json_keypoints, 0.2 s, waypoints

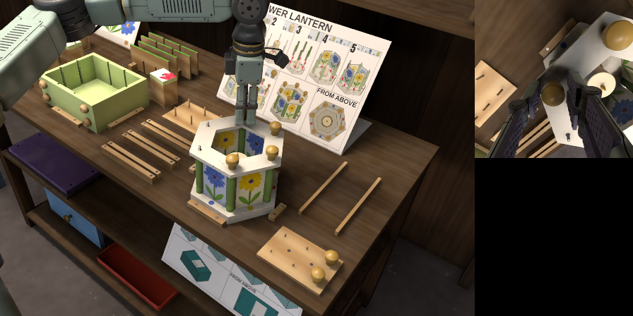R 650 -360 163, -1 0 -100, -94 -35 0, 32. Camera -140 -526 701, 75 17 -64, 25 -97 4
{"arm": {"points": [650.5, -360.7, 282.7, 674.3, -351.3, 162.6, 625.5, -369.6, 162.8]}}

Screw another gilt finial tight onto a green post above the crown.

{"arm": {"points": [650.6, -359.6, 283.6, 656.2, -334.6, 163.6, 643.9, -385.2, 163.7]}}
